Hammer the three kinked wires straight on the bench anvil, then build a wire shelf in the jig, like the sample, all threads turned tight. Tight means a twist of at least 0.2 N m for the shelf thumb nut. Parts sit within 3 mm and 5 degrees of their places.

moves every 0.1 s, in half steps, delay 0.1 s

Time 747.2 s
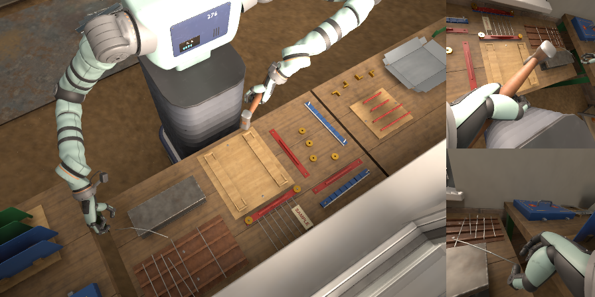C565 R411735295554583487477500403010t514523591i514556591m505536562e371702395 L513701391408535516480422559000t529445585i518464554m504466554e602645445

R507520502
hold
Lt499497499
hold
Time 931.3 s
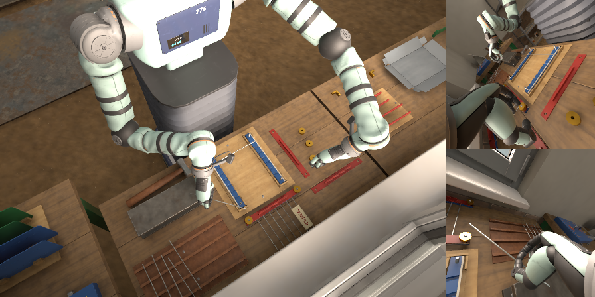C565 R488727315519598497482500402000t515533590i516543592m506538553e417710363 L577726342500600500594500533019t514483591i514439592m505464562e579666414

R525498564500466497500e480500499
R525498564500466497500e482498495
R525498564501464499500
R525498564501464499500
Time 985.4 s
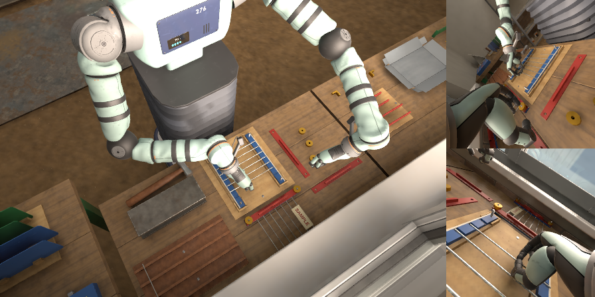C565 R517748332521597512554499416000t515533590i516543591m506538553e420702348 L577727342500600500594500533019t514483591i514439592m505464562e579666414

hold
Rt500508495i502492494
Rt500510494i502490493
Rt501512492i503488491
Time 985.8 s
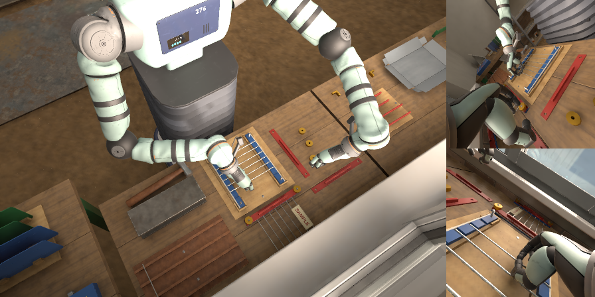C565 R517748332521597512554499416000t515533590i516543591m506538553e420702348 L577726342500600500594500533019t514483591i514439592m505464562e579666414

Rt501514491i503487490
Rt501515490i503485489
Rt502517488i504484487
hold
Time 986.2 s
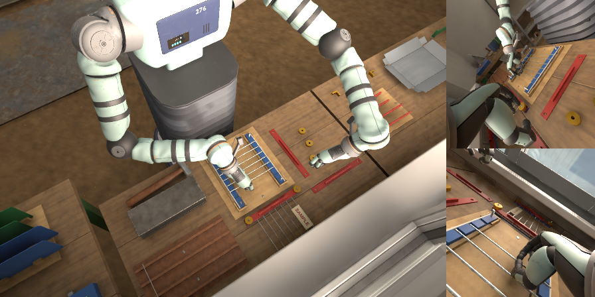C565 R517748332521597512554499416000t515533590i516543591m506538553e420702348 L577726342500600500594500533019t514483591i514439592m505464562e579666414

hold
R501494501501498499500
R503492503503498497500
R503498503t502515489i504485488
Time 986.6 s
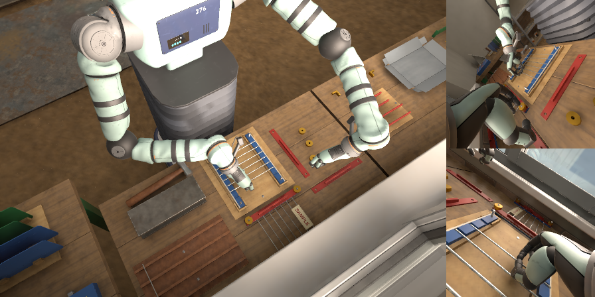C565 R517748332522597513555499416000t515533590i516543591m506538553e420702348 L577726342500600500594500533019t514483591i514439592m505464562e579666414

R503504503t501511493i503489492m500500499
Rt500507496i502492495
hold
hold
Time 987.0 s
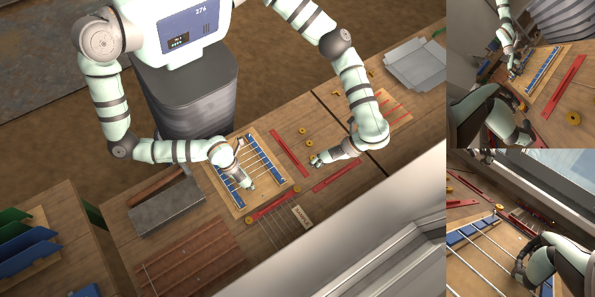C565 R518749333522597514555499416000t515533590i516543591m506538552e421702348 L577726342500600500594500533019t514483591i514439592m505464562e579666414

hold
hold
hold
hold
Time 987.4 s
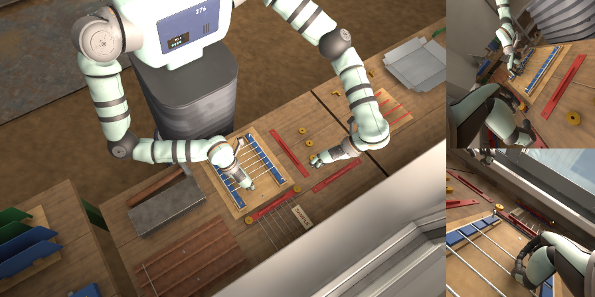C565 R518749333522597514555499416000t515533590i516543591m506538552e421702348 L577726342500600500594500533019t514483591i514439592m505464562e579666414

hold
hold
Rt500505497i501495497
Rt500502499i500498499
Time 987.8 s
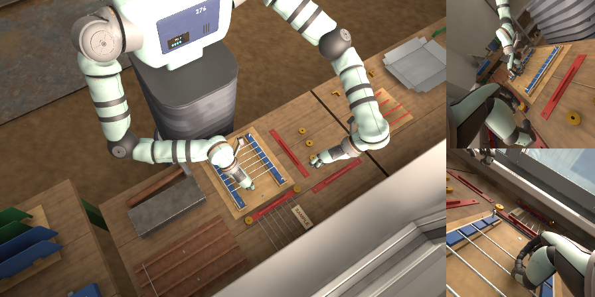C565 R518749333522597514555499416000t515533590i516543591m506538552e421702348 L577726342500600500594500533019t514483591i514439592m505464562e579666414

Rt500499500i500501500
Rt500498500i500502500
Rt500497500i500502500
Rt500495500i499507500m500499503
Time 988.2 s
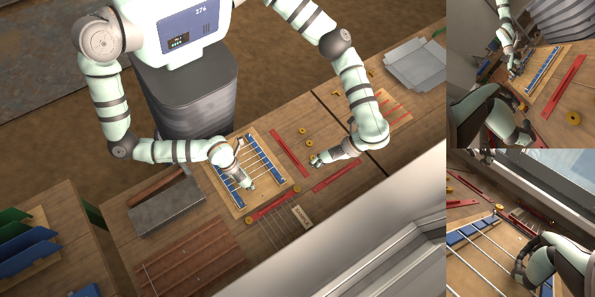C565 R518749333522597514555499416000t515532590i516544591m506538552e421702348 L577726342500600500594500533019t514483591i514439592m505464562e579666414

Ri499507500m500499505
hold
Rm499500505
Rm499500505
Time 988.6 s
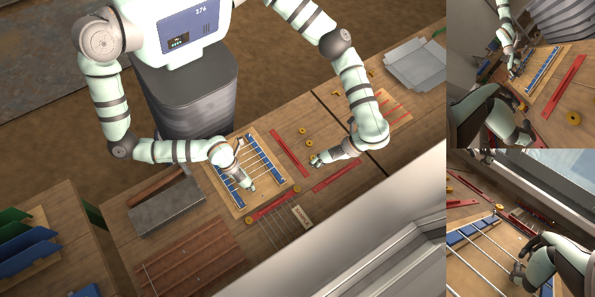C565 R518749333522597514555499416004t515527590i515551591m506537556e421702348 L577726342500600500594500533019t514483591i514439592m505464562e579666414

R499492501m500500504
R499472501m500499503
R497448500m500500502
R497424500500502500500m500500501e501488483
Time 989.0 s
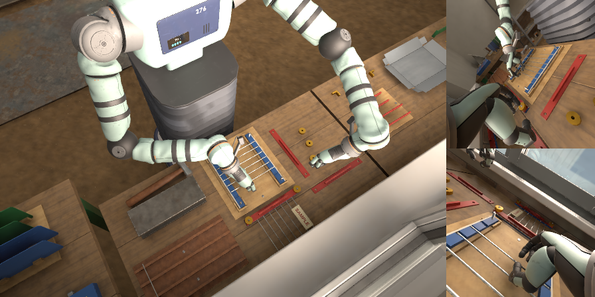C565 R518745333522597514555499416005t515527590i515552591m505536561e420702347 L577726342500600500594500533019t514483591i514439592m505464562e579666414

R493408495500504500500e502484479
R476414479500514500500e497488484
R459432461501524501500
R447460451501530501500
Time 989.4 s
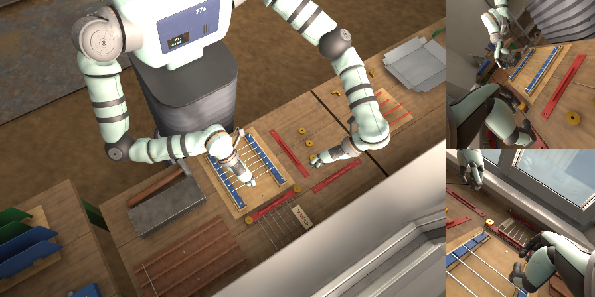C565 R515727329523596512548499412005t515527590i515552591m505537562e419699344 L577727342500600500594500533019t514483591i514439592m505464562e579666414

R440484443500534503500
R438496440500536503500
R438498440500536503500e476500503
R439498442500536503500e479498500
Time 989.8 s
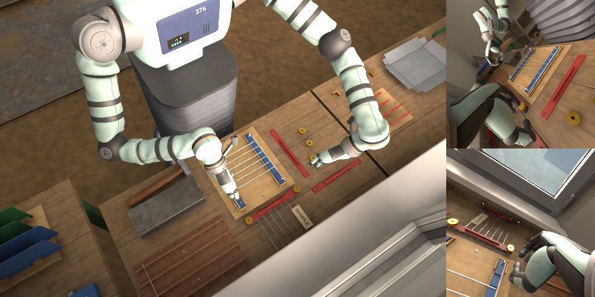C565 R504723318524597507528500404005t515527590i515552591m505537562e414700345 L577726342500600500594500533019t514483591i514439592m505464562e579666414

R439500442500536503500e483500502
R439500442500536503500e486502502
R439498442500536503500e490500501
R440498443500536503500e494498500
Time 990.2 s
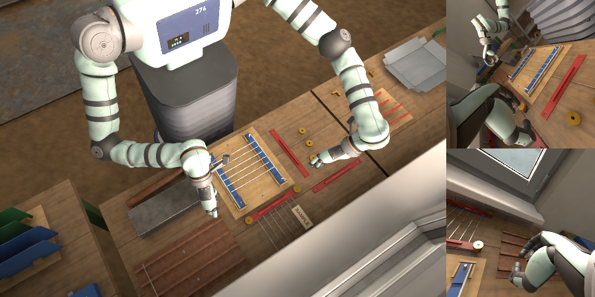C565 R489724302524597501497501400005t515527590i515552591m505537562e409700346 L577727342500600500594500533019t514483591i514439592m505464562e579667414

R440496443500536503500e497498497
R439496442500536503500e499496496
R441498441500536503500e502494493
R442498442500536503500e505492490
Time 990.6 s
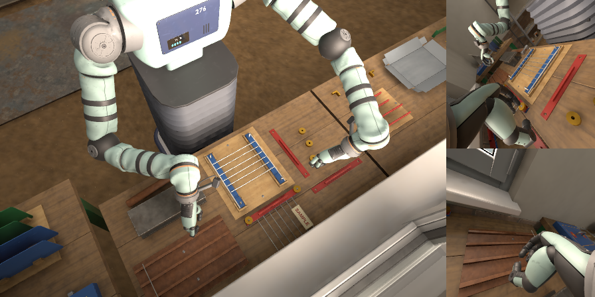C565 R477724291522598496473502404005t515527590i515552591m505537562e407700346 L577726342500600500594500533019t514483591i514439592m505464562e579666414

R440496443500536503500e508492488
R439496442500536503500e509490486
R441498441500536503500e511488482
R442496442498536504500e512484478
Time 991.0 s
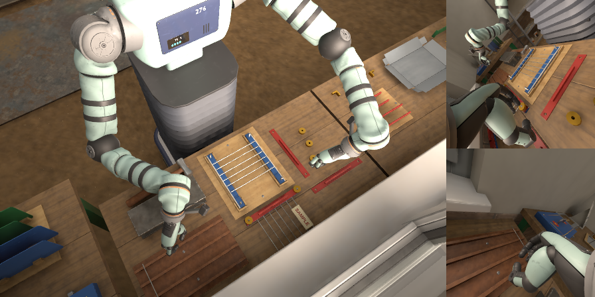C565 R462724275518598491445502417005t515527590i515552591m505537562e409697343 L577726342500600500594500533019t514483591i514439592m505464562e579666414

R442496442498536504500
R440498443500536503500
R443504446500534503500
R450518451500530503500
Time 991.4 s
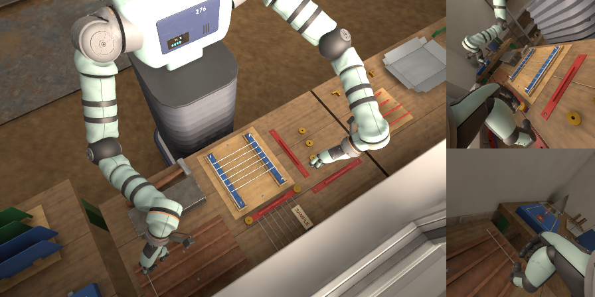C565 R449724262512598487424501435005t515527590i515552591m505537562e412693338 L577726342500600500594500533019t514483591i514439592m505464562e579666414

R461536460499524501500
R476548476499514501500
R489552491499506501500e506490492
R496552498
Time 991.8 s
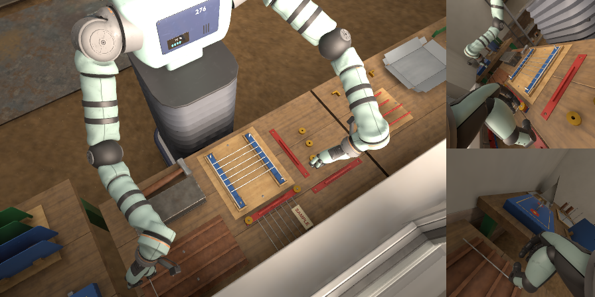C565 R441734254509599486415500448005t515527590i515552591m505537562e414690335 L577726342500600500594500533019t514483591i514439592m505464562e579666414

R499548501
R500544503
R500536503
R500518503
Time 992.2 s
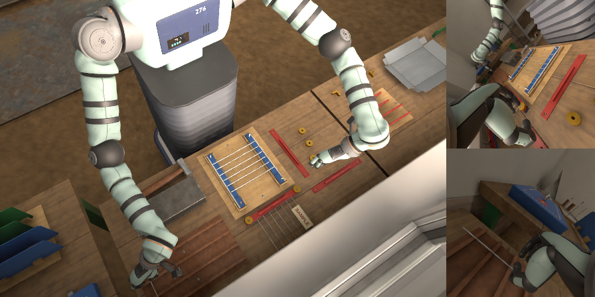C565 R441745254509599485415500448005t515527590i515552591m505537562e416690335 L577726342500600500594500533019t514483591i514439592m505464562e579666414

hold
hold
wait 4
R500496503
R501496504
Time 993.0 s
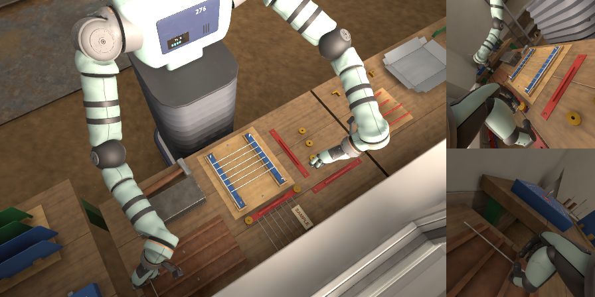C565 R441746254509598485415500448005t515527590i515552591m505537562e416691335 L577726342500600500594500533019t514483591i514439592m505464562e579666414

hold
hold
R499498501i500501500
R499506501
R498512504
